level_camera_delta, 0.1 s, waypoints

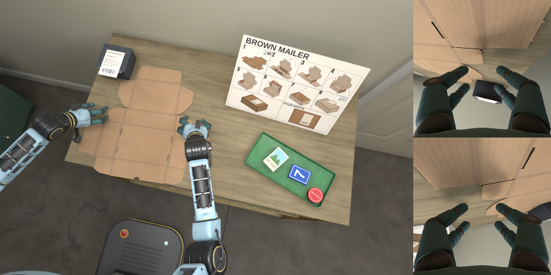R -49 960 327, -8 76 64, -97 -22 14, 46, tips 19 -31 131, 19 31 131, -19 31 131, -19 -31 131. L -416 959 379, 35 77 54, -93 22 28, 46, tips 19 32 131, 19 -31 131, -19 -31 131, -19 31 131. Base. Camera 1840, 0 96 27, 100 0 0

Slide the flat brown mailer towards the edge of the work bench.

R500525504500500500501t500500500i500500500m500500500r500500500 L500526503500500500499t500499499i500499501m500499501r500501501 B501500501
